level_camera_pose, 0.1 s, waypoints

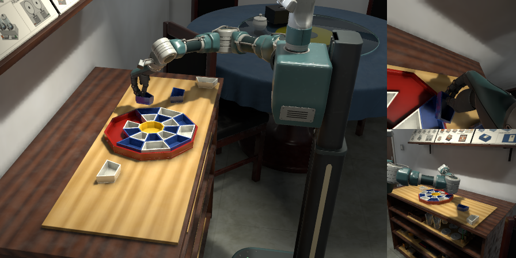R -177 835 1731, 0 100 -1, -80 1 61, 0, tips 15 40 124, 25 52 125, 6 54 125, -10 42 56, -22 42 51. Base. Camera 944, 1 49 87, 100 -3 0
R456709683500600499420501561000t500500500i500500500m500500500r500500500l500500500 B500500500

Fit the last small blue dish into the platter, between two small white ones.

R454710670501600498425502566000t502519492i497490496m499492495l501500500 B500499500
